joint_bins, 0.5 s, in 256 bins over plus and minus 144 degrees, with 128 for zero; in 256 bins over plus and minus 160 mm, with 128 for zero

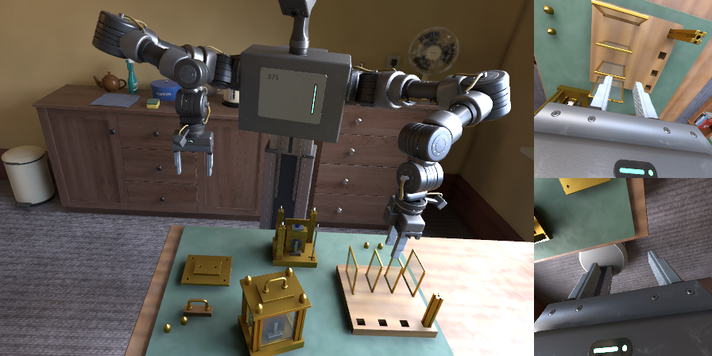R joints 117 37 -113 135 -70 11 -6, 399 -238 238, 0 0 -100, 20 -98 0, 80. L joints 111 41 -123 98 -68 14 67, 539 341 192, -1 -3 -100, 98 20 -1, 36. Torso joints 751. Base. Camera 1280 122 765, -86 -13 -50, -19 98 7

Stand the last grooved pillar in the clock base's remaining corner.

128 128 128 128 128 128 128 186 123 124 122 101 129 136 107 83 128 128 128 128
